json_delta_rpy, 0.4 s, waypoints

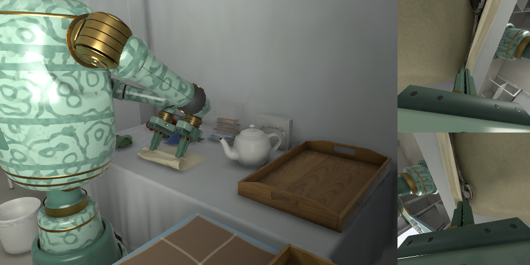R 415 -70 42, -58 1 -82, 82 -1 -58, 2. L 417 90 34, -57 0 -82, -82 0 57, 2. Base. Camera -334 -904 495, 68 66 -31, 68 -73 -5

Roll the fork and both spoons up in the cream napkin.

{"right": {"position": {"x": 0.7, "y": 0.3, "z": 0.6}, "grip": 0.15}, "left": {"position": {"x": -0.6, "y": 0.0, "z": 0.7}, "rotation": {"roll": 0.0, "pitch": -0.1, "yaw": 0.0}, "grip": 0.15}, "base": {"forward": 0.2, "left": 0.0, "turn_left": 0.0}}
